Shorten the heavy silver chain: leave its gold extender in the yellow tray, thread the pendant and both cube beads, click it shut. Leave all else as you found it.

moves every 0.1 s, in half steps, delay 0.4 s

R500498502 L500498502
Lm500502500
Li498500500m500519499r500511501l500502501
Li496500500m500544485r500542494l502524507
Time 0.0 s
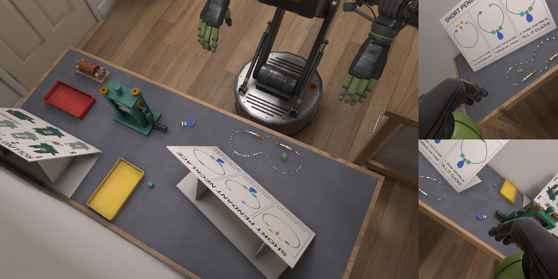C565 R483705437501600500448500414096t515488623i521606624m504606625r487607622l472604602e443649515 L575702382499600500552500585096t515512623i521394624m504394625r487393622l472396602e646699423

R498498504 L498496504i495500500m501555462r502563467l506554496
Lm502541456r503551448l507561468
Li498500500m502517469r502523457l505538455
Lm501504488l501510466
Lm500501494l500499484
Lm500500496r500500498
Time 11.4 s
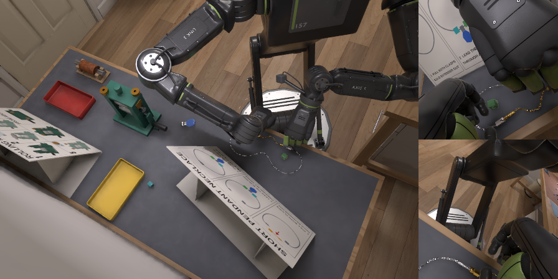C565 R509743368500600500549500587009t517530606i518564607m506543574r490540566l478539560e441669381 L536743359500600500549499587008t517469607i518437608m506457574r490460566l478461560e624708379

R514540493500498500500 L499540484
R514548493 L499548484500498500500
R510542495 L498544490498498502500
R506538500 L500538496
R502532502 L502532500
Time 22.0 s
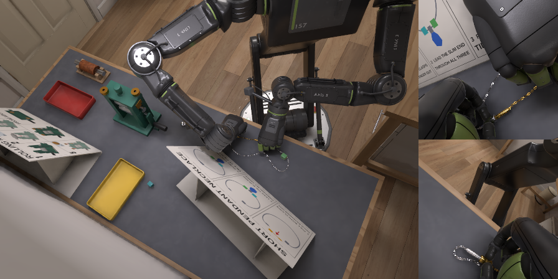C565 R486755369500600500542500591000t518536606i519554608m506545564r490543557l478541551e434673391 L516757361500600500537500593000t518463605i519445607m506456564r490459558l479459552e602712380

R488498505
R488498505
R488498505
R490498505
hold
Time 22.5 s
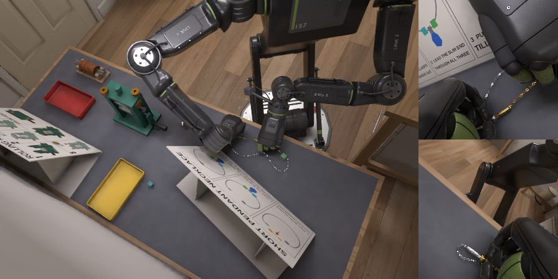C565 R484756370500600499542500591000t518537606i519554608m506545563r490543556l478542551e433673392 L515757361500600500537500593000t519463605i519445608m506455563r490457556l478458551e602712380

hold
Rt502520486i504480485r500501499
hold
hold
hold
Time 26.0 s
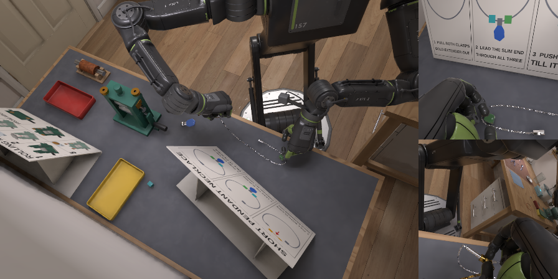C565 R480722371508599489588498548000t518537606i519555608m506545563r490543556l478542551e421668425 L530739351460588524509477597006t518468607i518437608m506456574r490460565l479460558e626711381

R522492461492536508500 L541478480521478525500l501501501
R524494459492536508500 L541476480521478525500
R524494459492536506500 L541476480521478523500
R522492459492536506500 L539478480519478523500
R522492459492536506500 L537478482519480525500
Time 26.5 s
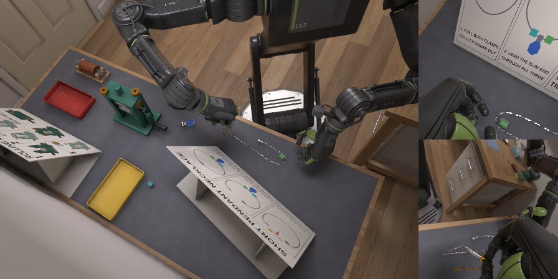C565 R484719360498598482599505515000t518537606i519555608m506545563r490543556l478542551e421668423 L539733346437572529497460592006t518468607i518437608m506456574r490460566l478460559e636715388

R526494459492538506500 L539478482521480525500
R528494459494538506500e512486459 L539478482521478523500
R530494459494538502500e516482455 L539478482521478523500
R534492460494538500500 L539476482519478525500
R538494462496538496500 L539478482519478525500
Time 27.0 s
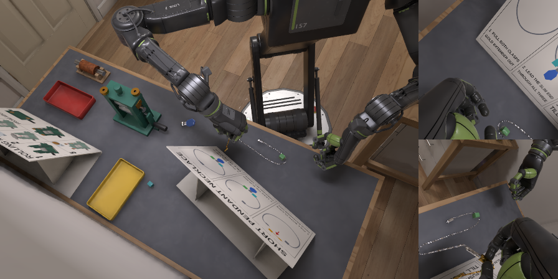C565 R489718348485597479598511481000t518537606i519555608m506545563r490543556l478542551e423667415 L549726340417549527491442581006t518468607i518437608m506456574r490460566l479461560e642717393

R544494464498536494500 L537476482521480525500
R548496468498536490500 L537478484521480523500
R550496470499536484500 L533478484519478523500
R553496475501534480500 L525478485519478523500
R555494479501532478500 L511482489517482521500
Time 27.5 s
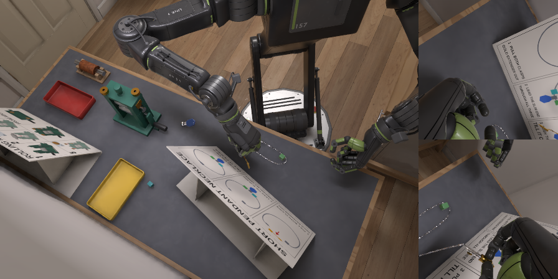C565 R497717337478596482585509448000t518537606i519555608m506545563r490543556l478542551e428663401 L558719333405525515491426566006t518468607i518437608m506456574r490460566l479461560e647719399

R555496481501530478500 L488488491511488513500
R553498481501530478500 L468494496504496506500
R551496481501530476500e526502465 L474496501
R547496482501528478500e526504467 L490498503500500500500
R533496490499518486500e517502479
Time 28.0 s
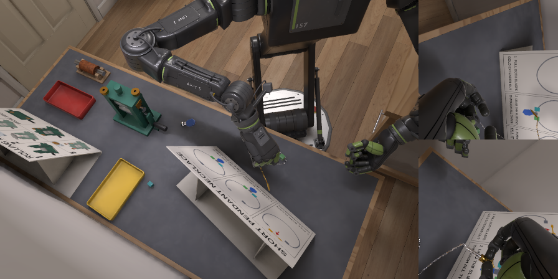C565 R512716329489599488566498425000t518537606i519555608m506545563r490543556l478542551e435663389 L564713328400505500496414551006t518468607i518437608m506456574r490460566l479461560e647721401

hold
hold
R500496504500500500500
hold
R512498497500506496500
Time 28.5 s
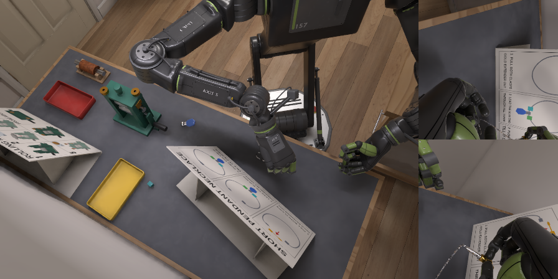C565 R523716325503599490547489412000t518537606i519555608m506545563r490543556l478542551e440664382 L559713328400503500497413550006t518468607i518437608m506456574r490460566l479461560e645722400

R533498490501518486500
R549498484501528480500
R553498481501532478500
R553498481501530476500
R553498483501530476500
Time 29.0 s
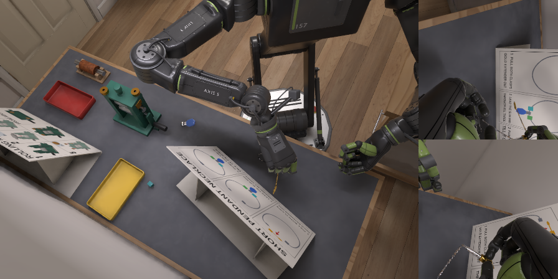C565 R525716324506599490543488411000t518537606i519555608m506545563r490543556l478542551e442664380 L559713328400503500497413550006t518468607i518437608m506456574r490460566l479461560e645722400

R553498485503530476500
R551498487505530476500e544516468
R543498488507528476500e533510476
R534498494509524474500
R528500499513522473500
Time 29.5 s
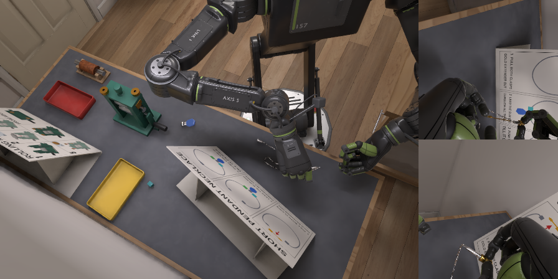C565 R539716318523596488513484402000t518537606i519555608m506545563r490543556l478542551e452670371 L559713328400503500497413550006t518468607i518437608m506456574r490460566l479461560e645722400

R522502503517520473500
R518500505519518473500
R514502507519518473500
R510502508519516473500
R507502510521514471500
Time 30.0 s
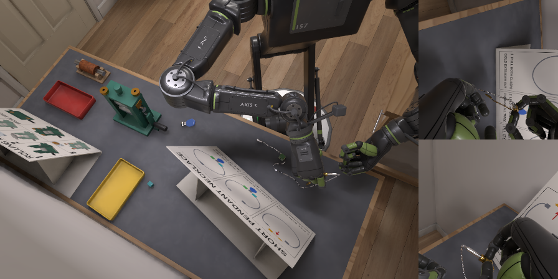C565 R550716316543590489487494401000t518537606i519555608m506545563r490543556l478542551e458674367 L559713328400503500497413550006t518468607i518437608m506456574r490460566l479461560e645722400

R505502510521514471500
R503502512521514473500
R501504514521512473500e483510513
R501502514523512471500
R499504516523512471500
